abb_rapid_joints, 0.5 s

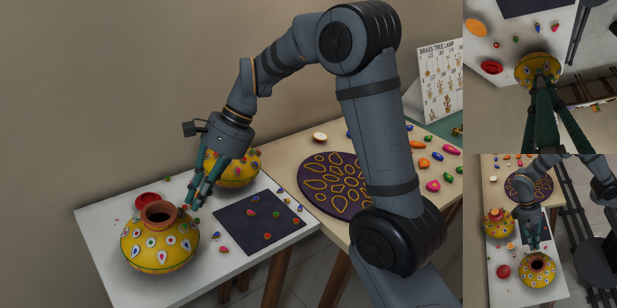R joints 26 -28 26 107 18 61 20, 547 73 887, -1 45 -89, -85 -48 -22, 15. Torso joints 666. Base. Camera 69 353 1426, 64 -49 -59, -56 -82 7
MoveAbsJ [26.4,-28.2,26.0,107.4,18.2,61.0,20.5], vmax, fine, tool0;
g_MoveTo 14.6;
Set_torso [666.0];
Set_base [0.0,0.0,0.0];

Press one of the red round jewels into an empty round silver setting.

MoveAbsJ [25.3,-28.3,27.0,108.2,22.1,58.6,22.1], vmax, fine, tool0;
g_MoveTo 0.3;
Set_base [0.0,-0.2,0.0];
